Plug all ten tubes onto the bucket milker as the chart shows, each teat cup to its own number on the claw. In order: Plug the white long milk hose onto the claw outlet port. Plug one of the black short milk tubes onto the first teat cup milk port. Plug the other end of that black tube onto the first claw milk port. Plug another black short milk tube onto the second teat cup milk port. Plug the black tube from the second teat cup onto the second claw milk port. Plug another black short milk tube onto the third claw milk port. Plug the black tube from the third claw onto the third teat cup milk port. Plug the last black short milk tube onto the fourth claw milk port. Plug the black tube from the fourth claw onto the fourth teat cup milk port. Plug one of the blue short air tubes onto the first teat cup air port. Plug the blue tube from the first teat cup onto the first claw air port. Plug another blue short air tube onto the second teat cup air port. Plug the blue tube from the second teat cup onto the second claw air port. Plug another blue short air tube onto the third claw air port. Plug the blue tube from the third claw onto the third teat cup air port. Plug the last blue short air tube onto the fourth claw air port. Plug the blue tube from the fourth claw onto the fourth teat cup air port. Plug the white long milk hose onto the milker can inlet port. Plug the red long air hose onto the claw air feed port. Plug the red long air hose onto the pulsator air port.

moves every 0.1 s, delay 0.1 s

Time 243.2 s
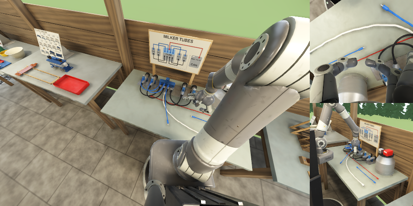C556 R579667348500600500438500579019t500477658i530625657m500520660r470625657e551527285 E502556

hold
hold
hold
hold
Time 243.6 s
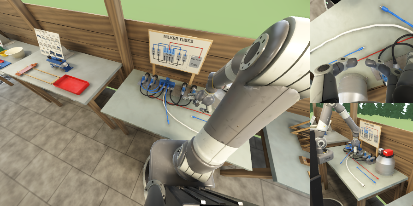C556 R579667348500600500438500579019t500477658i530625657m500520660r470625657e551527285 E502556

hold
hold
hold
hold
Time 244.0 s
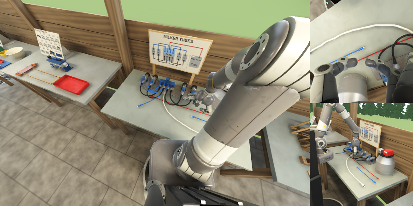C556 R579667348500600500438500579019t500477658i530625657m500520660r470625657e551527285 E502556

hold
hold
hold
hold
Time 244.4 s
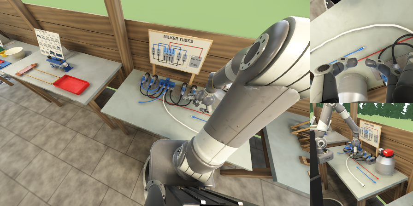C556 R579667348500600500438500579019t500477658i530625657m500520660r470625657e551527285 E502556

hold
hold
hold
hold
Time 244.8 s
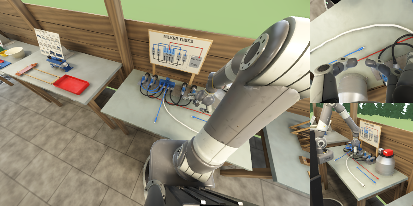C556 R579667348500600500438500579019t500477658i530625657m500520660r470625657e551527285 E502556

hold
hold
hold
hold
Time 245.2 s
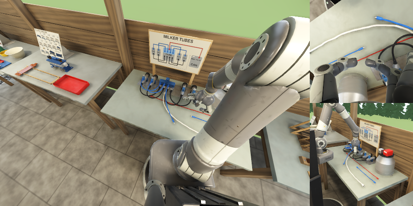C556 R579667348500600500438500579019t500477658i530625657m500520660r470625657e551527285 E502556

hold
hold
hold
hold
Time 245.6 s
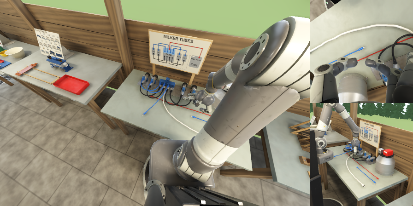C556 R579667348500600500438500579019t500477658i530625657m500520660r470625657e551527285 E502556

hold
hold
hold
hold
